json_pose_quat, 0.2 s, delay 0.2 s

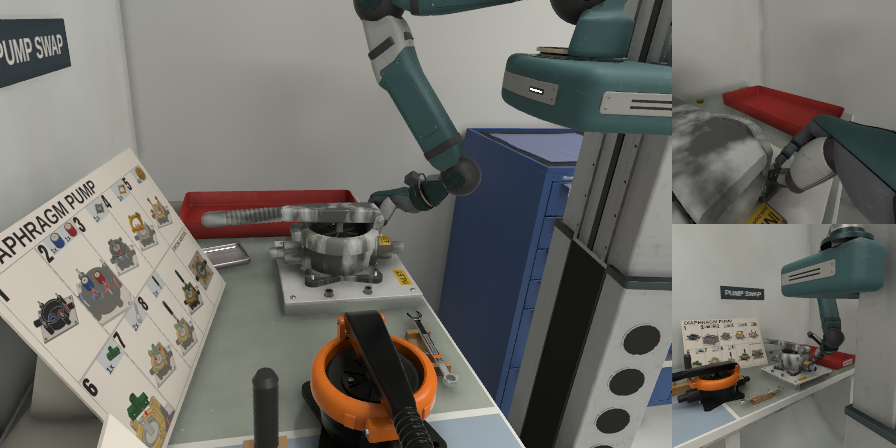R 368 -123 67, 57 22 -79, 41 -91 4, 1, tips 15 35 124, 16 58 126, 7 44 63. Base. Camera 455 801 478, -3 -92 -39, -100 2 4
{"arm": {"position": [0.368, -0.123, 0.067], "rotation": [0.050, -0.924, -0.202, -0.321], "gripper": 0.001, "thumb": [0.015, 0.035, 0.124], "index": [0.016, 0.058, 0.126], "middle": [0.007, 0.044, 0.063]}, "base": [0.000, 0.000, 0.000]}

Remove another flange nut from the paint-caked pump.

{"arm": {"position": [0.368, -0.123, 0.070], "gripper": 0.000, "thumb": [0.016, 0.045, 0.121], "index": [0.018, 0.047, 0.122], "middle": [0.007, 0.045, 0.063]}}
